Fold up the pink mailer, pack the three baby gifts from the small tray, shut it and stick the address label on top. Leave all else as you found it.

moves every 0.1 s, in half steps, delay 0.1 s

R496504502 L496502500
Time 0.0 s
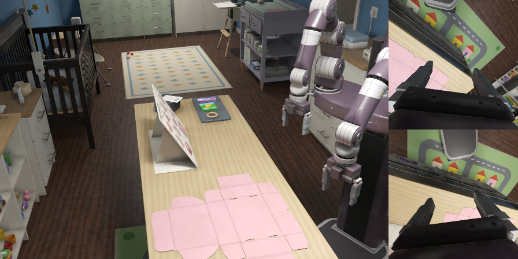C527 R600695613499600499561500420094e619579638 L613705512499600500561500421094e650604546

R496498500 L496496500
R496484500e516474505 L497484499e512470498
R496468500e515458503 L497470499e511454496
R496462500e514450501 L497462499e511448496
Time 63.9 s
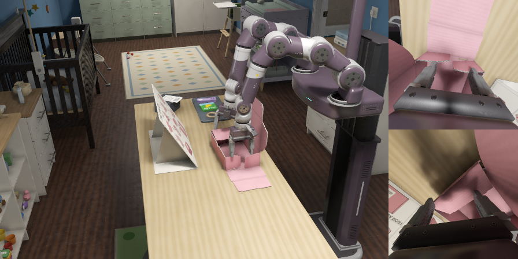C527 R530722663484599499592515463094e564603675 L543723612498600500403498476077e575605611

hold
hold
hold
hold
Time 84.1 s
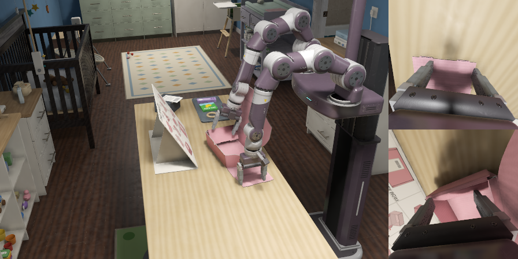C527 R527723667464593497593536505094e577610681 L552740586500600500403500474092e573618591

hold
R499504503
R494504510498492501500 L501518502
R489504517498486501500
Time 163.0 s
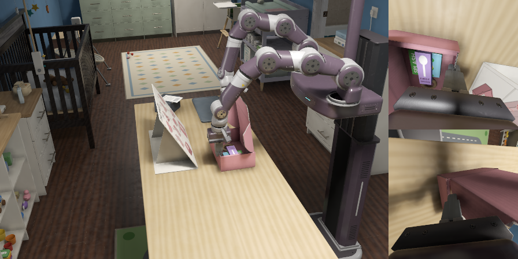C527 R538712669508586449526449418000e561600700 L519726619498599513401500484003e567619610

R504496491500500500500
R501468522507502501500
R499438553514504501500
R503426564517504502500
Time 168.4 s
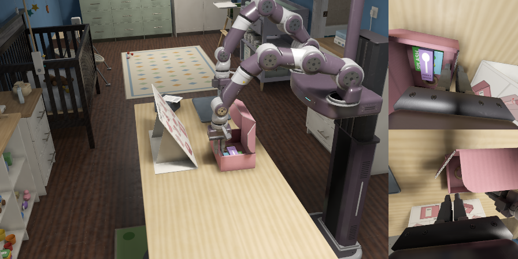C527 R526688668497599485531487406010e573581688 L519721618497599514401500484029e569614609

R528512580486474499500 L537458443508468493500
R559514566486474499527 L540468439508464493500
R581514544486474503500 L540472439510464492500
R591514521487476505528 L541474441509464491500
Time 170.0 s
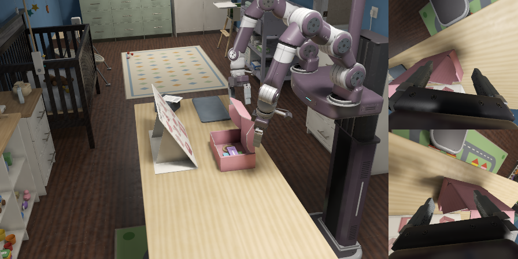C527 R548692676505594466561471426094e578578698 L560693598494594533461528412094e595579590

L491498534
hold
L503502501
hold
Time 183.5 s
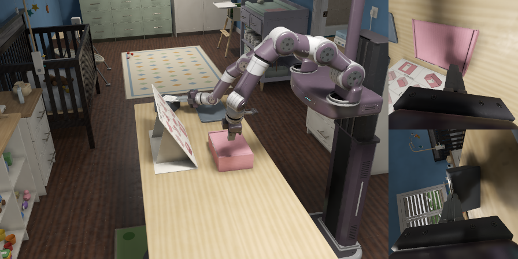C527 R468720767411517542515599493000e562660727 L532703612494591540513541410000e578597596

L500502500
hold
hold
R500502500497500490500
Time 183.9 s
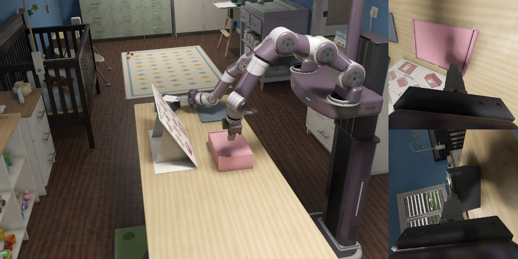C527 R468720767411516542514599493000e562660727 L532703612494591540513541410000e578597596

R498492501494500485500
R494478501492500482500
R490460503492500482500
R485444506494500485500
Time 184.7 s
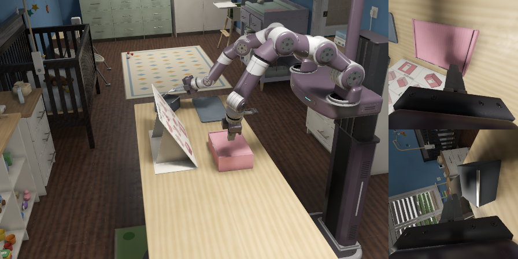C527 R464703767413533537530594487000e560637728 L532703612494591540513541410000e578597596

R513474461507476521500
R516486462506476519500
R511492471504482516500
R506496483503490510500
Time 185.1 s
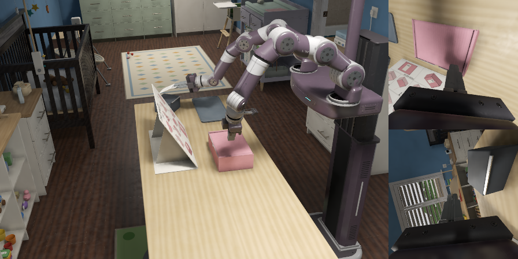C527 R466698760405521524520598495000e562633730 L532703612494591540513541410000e578597596

hold
hold
R504500498
R507500496500498500500
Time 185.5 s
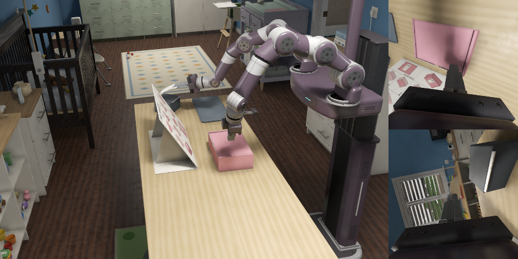C527 R467697759404518522517598497000e563634730 L532703612494591540513541410000e578597596

R518502483500492500500
R535502465500484500500
R553502448500474500500
R567504436501466502500
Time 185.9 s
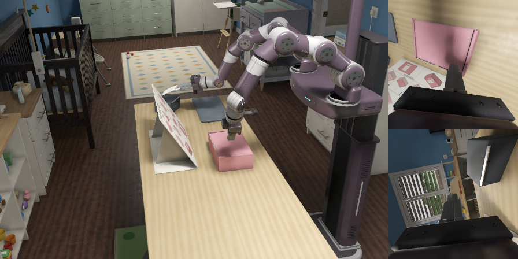C527 R472698753403518513518598498000e564632730 L532703612494591540513541410000e578597596

R573506430500464500500
R572506428500462500500
R568504428498462501500
R563504427498462501500
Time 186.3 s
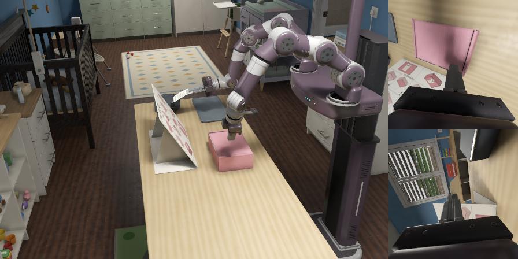C527 R488699738403519487518598503000e569627733 L532703612494591540513541410000e578597596

R555506426501462502500
R553506425501462502500
R549506423500462500500
R544506423500462500500
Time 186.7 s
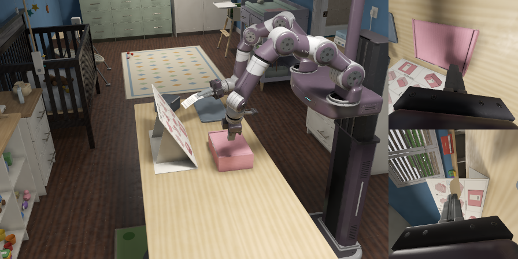C527 R499700722410519462517598508000e572625734 L532703612494591540513541410000e578597596

R540504423500462500500
R537504422500460500500
R536506423500462500500
R533506423500462500500
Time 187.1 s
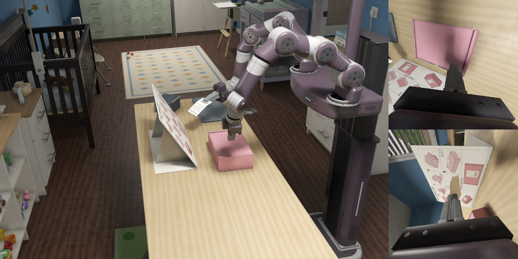C527 R508701706424519438514598513000e571625733 L532703612494591540513541410000e578597596

R530506422500462500500
R530506422500462500500
R531506424500464500500
R532506425500464500500
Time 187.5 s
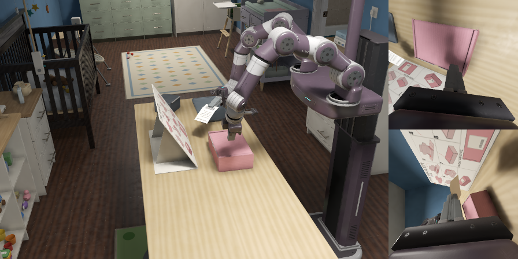C527 R514702689444520420510598517000e568627728 L532703612494591540513540410000e578597596

R532504425500462500500
R532506425502462499500
R532506425502462499500
R533506427500464500500
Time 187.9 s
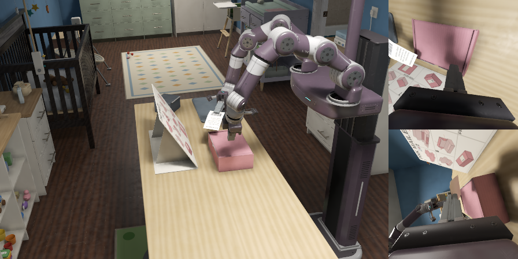C527 R520703672468520407506598520000e564628721 L532703612494591540513540410000e578597596

R534506429500464500500
R532504430500464500500
R530506431500464500500
R531506433500466500500
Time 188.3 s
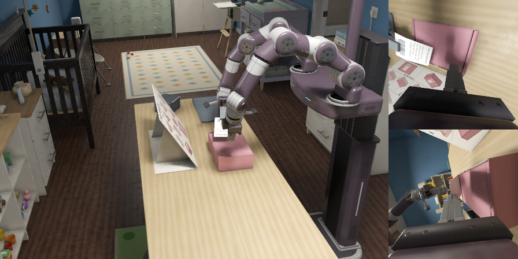C527 R527704656495520402500598520000e561631712 L532703612494591540513540410000e578597596

R527504444500472500500
R519504460500478500500
R510504481
R504502495500498500500
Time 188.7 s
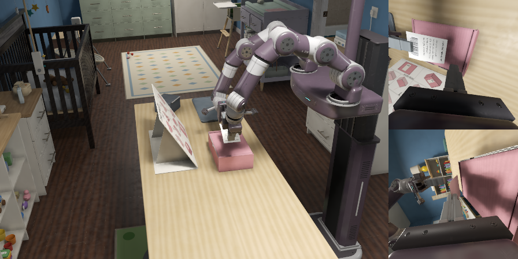C527 R532705645514521403497598520000e558634703 L532703612494591540513541410000e578597596

R503500501
hold
hold
hold
R502514499
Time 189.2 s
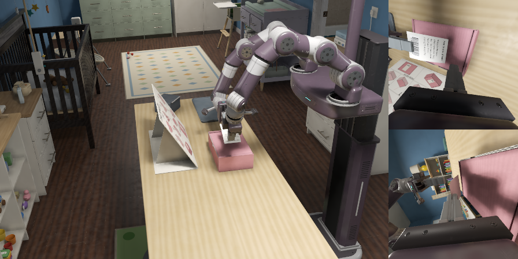C527 R532705645514521403497598520000e558634702 L532703612494591540513541410000e578597596

R504526500 L502502504
R503536501 L502502520
R502540504 L501504538
R501538506 L498506558
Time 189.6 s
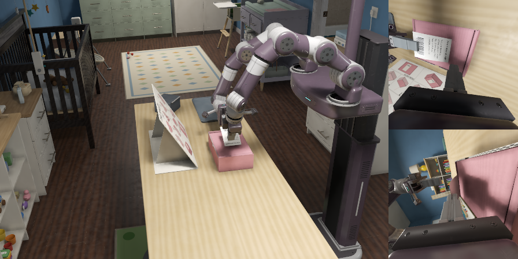C527 R532710645514521403497598520000e558639702 L532703614494591540513541410000e577597597

R502534508 L498510572
R502528508 L502524570
R500520504 L506540561
R501512502 L511558544
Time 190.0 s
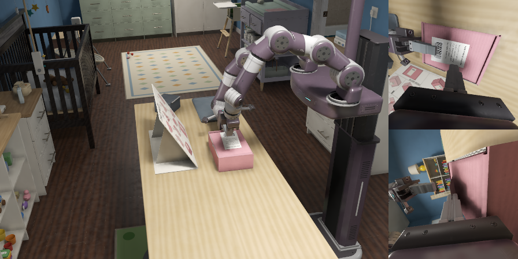C527 R532717646514520403497598520000e558646703 L531706628494592540513540409000e576599606

L514566526
L512552509
L507528501
L504514498
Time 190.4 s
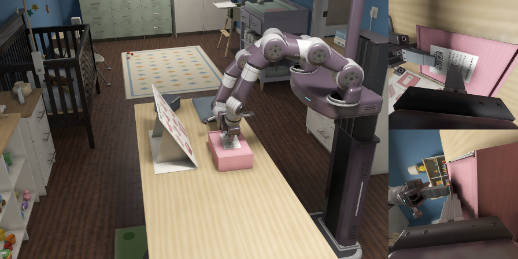C527 R532718647514521403497598520000e558648703 L533718635494591540513540409000e572607610

L502512499
L502514499
R502500499500500500515 L502514499
R502498499
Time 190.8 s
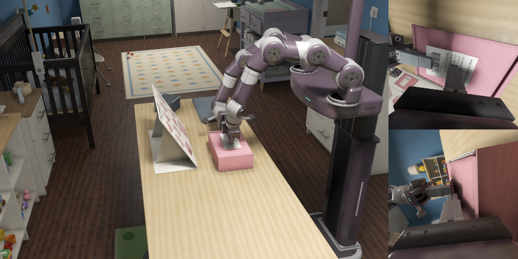C527 R532718647514521403497598520000e558648703 L533721635494591540513541410000e572610610

R502496499
R500496500
R500496504
R498494529504502500500
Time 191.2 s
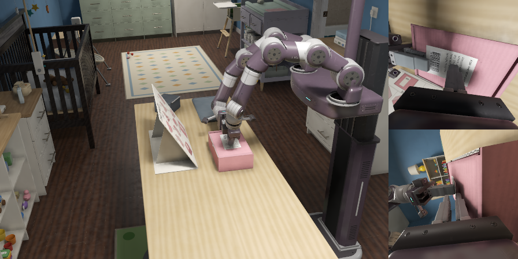C527 R532717647514521403497598520015e558647703 L533721635494591540513541410000e572610610

R494494551510504501493
R496498548517506502500
R500502530522508502493
R503504519524510503500
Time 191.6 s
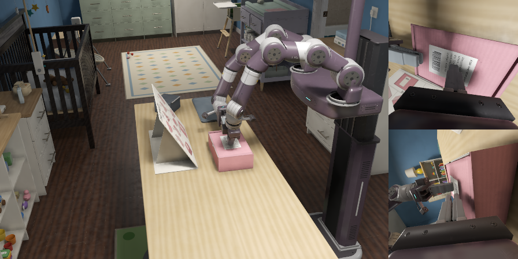C527 R531716655511528405497596528007e558641708 L533721635494591540513541410000e572610610

R504506516524510503500
R503510510514506501500
R501514502
R500514500
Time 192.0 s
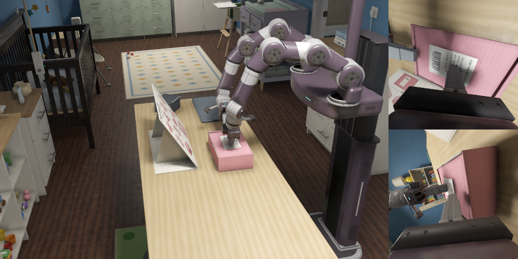C527 R532717659504542409498591542000e560633709 L533721635494591540513541410000e572610610

R500512500
R502512499
R504512498
R502508499
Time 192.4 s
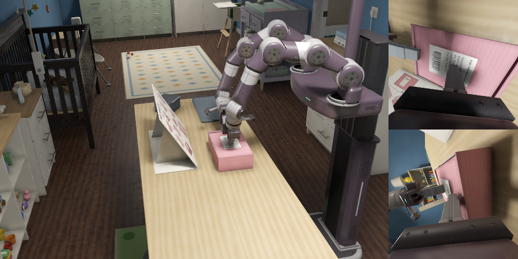C527 R532720659504542409498591542000e559635709 L533721635494591540513541410000e572610610

hold
hold
R502510499 L502508499
R502514499 L504508498
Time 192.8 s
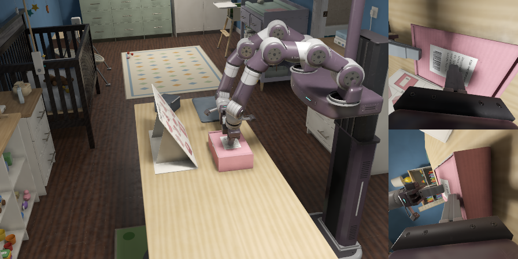C527 R532720659504542409498591542000e559636709 L533721635494591540513541410000e572610610

L505508488
L509508475
R502512499504500500500 L514510458
L516508450
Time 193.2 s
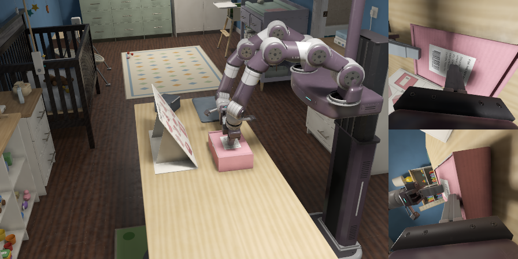C527 R532721659504540409498591540000e559637709 L533721633494591541513541410000e572610609

L515502465
L506494490
L490492531
L478496564
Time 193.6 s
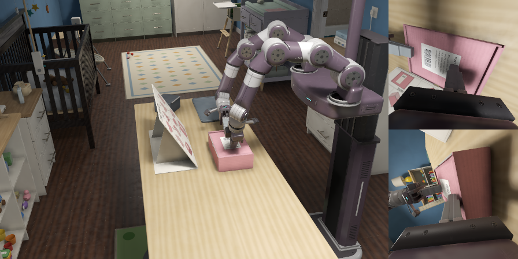C527 R532721659504541409498591541000e559637710 L535721627494591541513541410000e572609605

L474500578
L473500579
L472500577
L476502573
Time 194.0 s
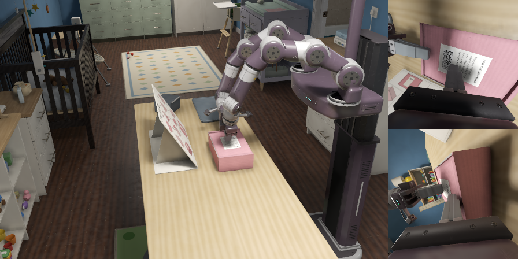C527 R532721659504541409498591541000e559637709 L530720643494592540513540409000e571611616

L487508546
L493514516
L498514501
L502510495
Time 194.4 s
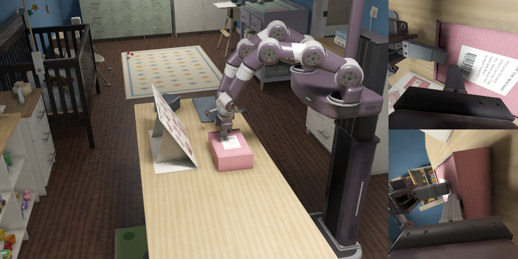C527 R532721659504541409498591541000e559637709 L526721653494592540513540409000e571614622

L505508479
L507508462
L512510443
L513510429
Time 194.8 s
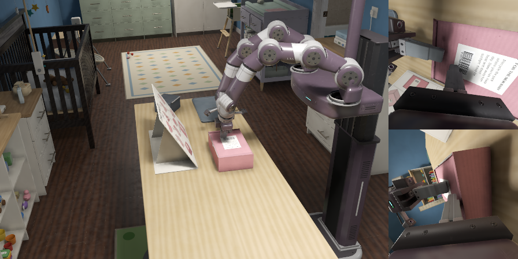C527 R532721659504541409498591541000e559637709 L527721650494591541513542410000e570614620

L515510423
L517510422
L517510422
L515508428
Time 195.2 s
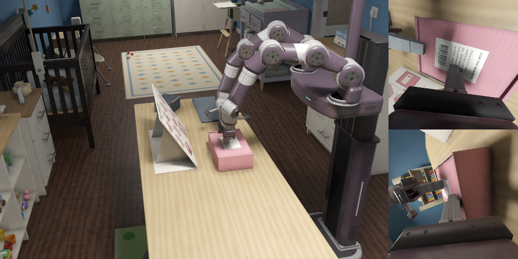C527 R532721659504541409498591541000e559637709 L529721636493591541513542410000e571613610

L512502452
L508494486
L508492532
L515496569
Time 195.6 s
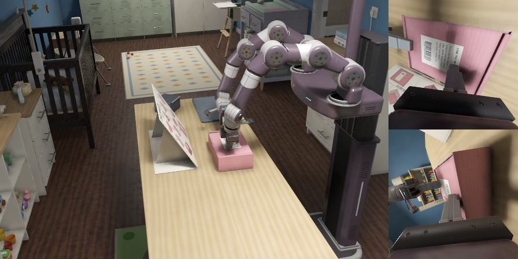C527 R532721659504541409498591541000e559637710 L531721626494591541513541410000e571611605

L518498586
L518498586
L518500583
L516502578
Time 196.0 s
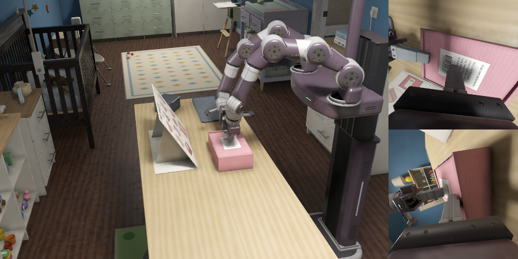C527 R532721659504541409498591541000e559637709 L534720644494592540513540409000e573609616

L509508550
L504514516
L502514499
L501510493
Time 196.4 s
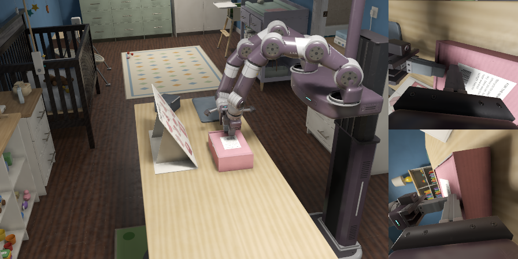C527 R532721659504541409498591541000e559637709 L536721655494592540513540409000e574610624

L503508480
L506508460
L510510440
L513510429
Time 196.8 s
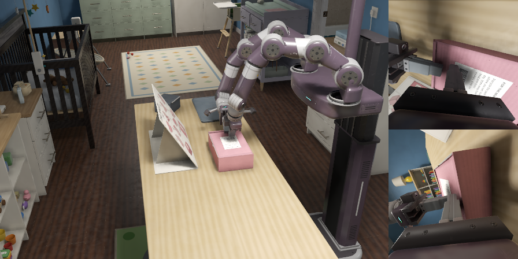C527 R532721659504541409498591541000e559637709 L537721652494591541513541410000e574610621

L515510423
L517510422
L517510422
L516510430
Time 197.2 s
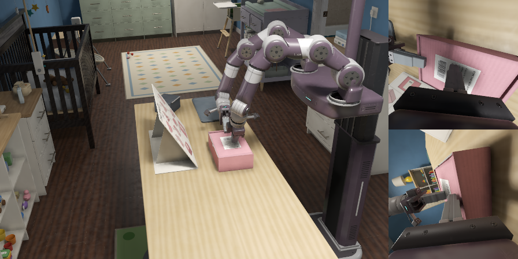C527 R532721659504541409498591541000e559637709 L538721637493591542513542410000e574609611

L512510452
hold
hold
hold
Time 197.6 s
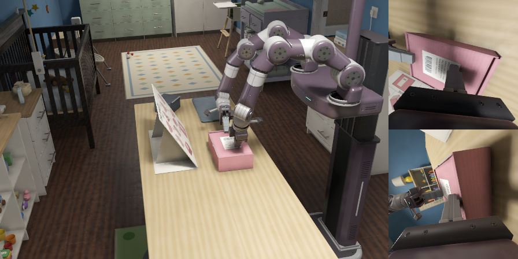C527 R532721659504541409498591541000e559637709 L540721628494591541513542410000e574608605

R502498499 L503494494
R500482500504502500514 L504476491499500498516
R503450510509512500500 L510444485
R513432525515522499518 L522422474498500501535
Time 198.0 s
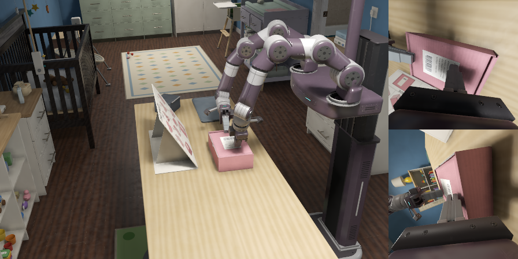C527 R531718659504542409498591542014e560634709 L540719627494591541513541410003e575606605

R520440537517528498500 L539428451
R523462542518530495518 L550446429500500500522
R522476545517530493500 L551458419
R522480545515532494517 L552462417501500497522
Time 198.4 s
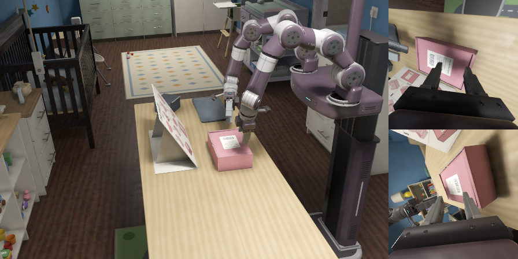C527 R535706666486553416510585552050e567613712 L547703617493591540513541410060e584591598

R523480547515532494500 L554462416
R525478550515532494518 L554462420499502498512
R525478550516530496500 L546468434
R524480548516530496509 L535476451
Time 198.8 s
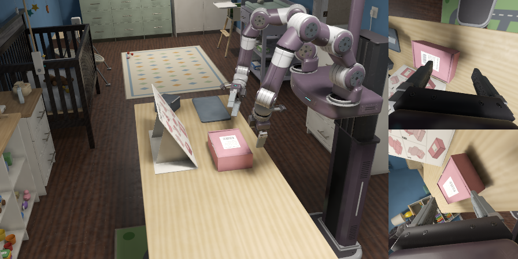C527 R539701677469563428527578556085e578600715 L558694599493591541513541410094e595583588

R520484541513526495500 L520490473
R515490531511520494500
R507496517
R503500505502502499500
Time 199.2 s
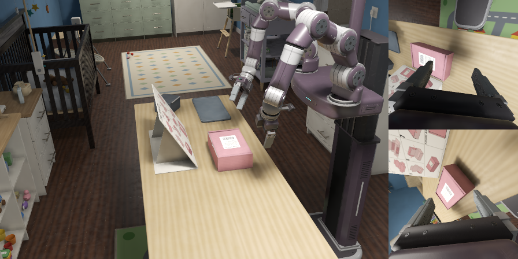C527 R544697686458570442541571557094e587592715 L563691592494591540513541410094e599580585

hold
hold
hold
hold
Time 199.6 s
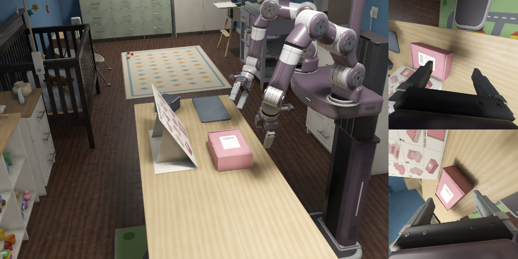C527 R544697687458571443542571557094e587591715 L562691592494591540513541410094e598580585

hold
hold
hold
hold
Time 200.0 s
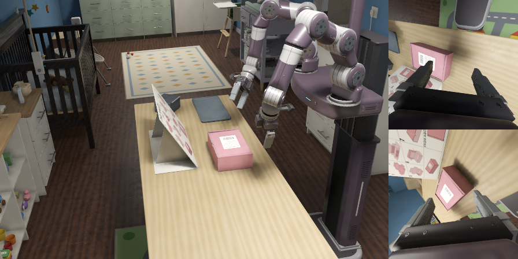C527 R544697687458571443542571557094e587591715 L562691592494591540513541410094e598580585

hold
hold
hold
hold
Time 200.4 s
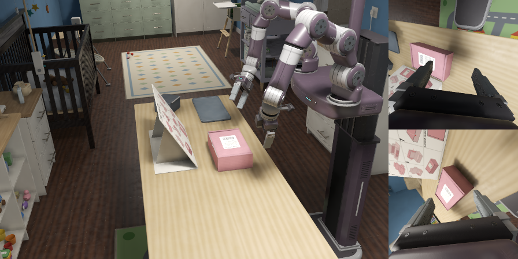C527 R544697687458571443542571557094e587591715 L562691592494591540513541410094e598580585

done
